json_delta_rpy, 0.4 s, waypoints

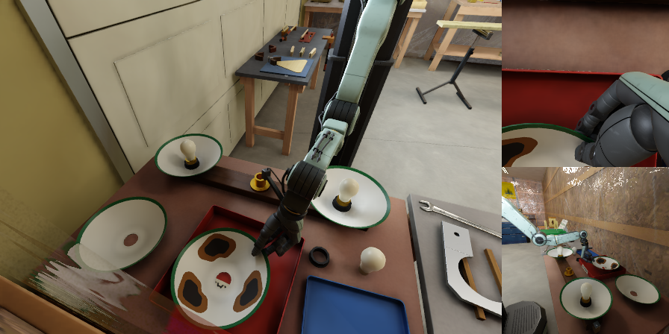R 732 -193 863, 60 -51 -61, -47 40 -79, 0, tips 15 46 148, 29 63 150, 7 64 149, -13 52 68. Base. Camera 1023 -114 1460, -69 -23 -69, -32 95 -1

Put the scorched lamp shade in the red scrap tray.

{"arm": {"position": {"x": -0.1, "y": 0.1, "z": 0.2}, "rotation": {"roll": 0.0, "pitch": -0.1, "yaw": 0.2}, "grip": 0.05, "thumb": {"thumb_x": -0.3, "thumb_y": -5.5, "thumb_z": -1.0}, "index": {"index_x": -2.0, "index_y": 5.7, "index_z": -0.7}, "middle": {"middle_x": 0.3, "middle_y": 5.7, "middle_z": -0.8}, "ring": {"ring_x": 0.0, "ring_y": 0.1, "ring_z": 0.0}}}
